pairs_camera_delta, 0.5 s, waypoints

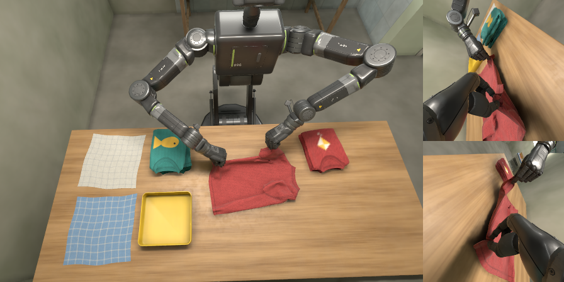R 32 108 1076, 4 70 71, 100 -8 1, 0, tips 15 40 124, 17 55 125, 7 44 65, -10 42 58, -21 41 53. L 282 28 1051, 7 73 68, 98 -19 10, 0, tips 15 -38 123, 16 -55 125, 7 -45 63, -10 -43 56, -22 -42 51. Base. Camera 1074, -1 -42 -91

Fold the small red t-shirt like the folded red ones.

R: position x=+0 y=-5 z=-1 rotation rx=-0.1 ry=+0.0 rz=+0.0 thumb thumb_x=+1 thumb_y=+3 thumb_z=-1 index index_x=+1 index_y=-5 index_z=-1 middle middle_x=+0 middle_y=+0 middle_z=+0 ring ring_x=+0 ring_y=+0 ring_z=+0 little little_x=+0 little_y=+0 little_z=+0 | L: position x=-1 y=-5 z=+0 thumb thumb_x=+2 thumb_y=-9 thumb_z=-3 index index_x=+2 index_y=+10 index_z=-3 middle middle_x=+0 middle_y=+0 middle_z=+0 ring ring_x=+0 ring_y=+0 ring_z=+0 little little_x=+0 little_y=+0 little_z=+0 | base forward=+22 left=+2 turn_left=+0.0
